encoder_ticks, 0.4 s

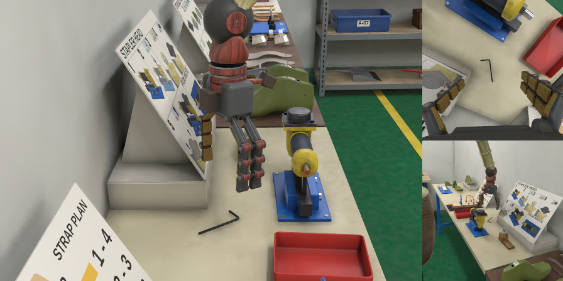R joints -23 64 -12 98 2 27 -12, 635 267 908, 3 3 -100, -56 83 1, 132. Torso joints 398. Base. Camera 583 1171 1355, 8 -92 -39, -100 -7 -3
1782,2776,1915,3169,2069,2350,1910,132,398,0,0,2048

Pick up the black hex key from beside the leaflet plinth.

1774,2801,1913,3131,2051,2382,1892,132,398,0,0,2048
